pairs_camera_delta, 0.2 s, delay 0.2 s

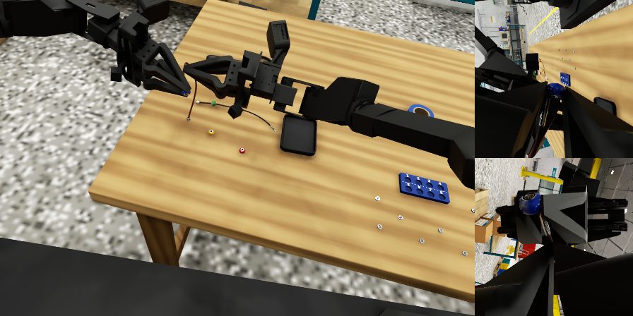R -73 -142 522, -96 -27 -1, 5 -14 -99, 1. L -84 -113 519, 83 56 6, -25 26 94, 13. Camera 565, 8 -60 -79

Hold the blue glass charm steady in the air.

R: position x=+2 y=+3 z=+2 rotation rx=-0.3 ry=+0.0 rz=+0.4 grip=-1 | L: position x=+1 y=+1 z=-1 grip=-10
